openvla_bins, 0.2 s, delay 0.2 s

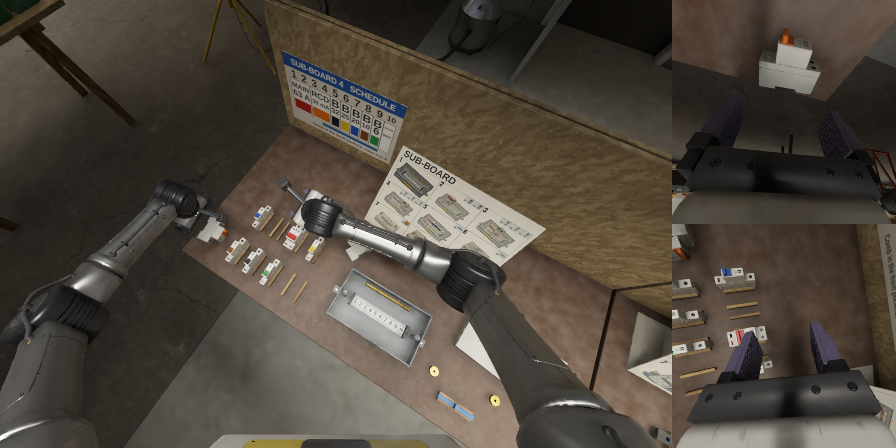R -92 -53 751, -37 -23 90, 54 -84 1, 60. L -433 -17 835, -16 29 94, -41 85 -33, 94. Base. Head 0 69. Camera 890, 0 -36 -93

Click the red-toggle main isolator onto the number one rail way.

118 143 131 102 129 123 163 128 128 128 128 128 128 255 128 128 128 128 128
